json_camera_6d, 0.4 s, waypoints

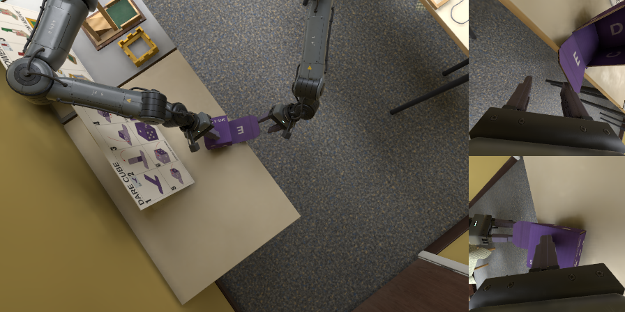R -68 -75 979, 56 23 80, -76 52 38, 0. L 123 -124 1075, -59 20 78, -73 -56 -40, 54. Base. Camera 1824, 1 -11 -99
{"right": {"position": [-0.068, -0.075, 0.979], "rotation": [0.329, 0.822, -0.465, -0.764, 0.521, 0.380], "gripper": 0.000}, "left": {"position": [0.123, -0.124, 1.075], "rotation": [-0.358, 0.803, -0.476, -0.727, -0.560, -0.397], "gripper": 0.054}, "base": [0.000, 0.000, 0.000]}

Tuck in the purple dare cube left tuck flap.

{"right": {"position": [-0.068, -0.075, 0.984], "rotation": [0.332, 0.823, -0.462, -0.766, 0.521, 0.377], "gripper": 0.000}, "left": {"position": [0.097, -0.124, 1.028], "rotation": [-0.368, 0.808, -0.460, -0.740, -0.554, -0.381], "gripper": 0.054}, "base": [0.000, 0.000, 0.000]}
